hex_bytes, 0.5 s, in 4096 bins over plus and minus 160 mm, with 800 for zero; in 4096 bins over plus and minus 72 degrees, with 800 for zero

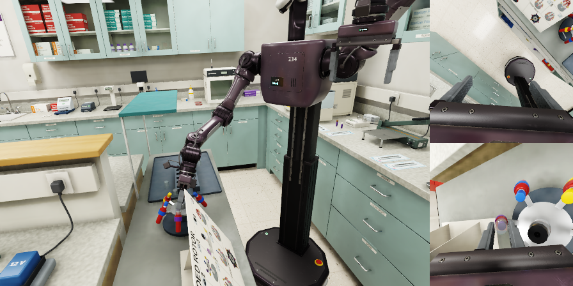R -167 554 763, -25 82 -51, -12 49 86, 25. L 353 76 600, 0 100 0, -72 0 70, 110. Base. Camera 684, -2 36 93, 100 5 0

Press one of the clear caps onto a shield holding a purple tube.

7D9808876800800800DA67F58067FB800800800000800800800
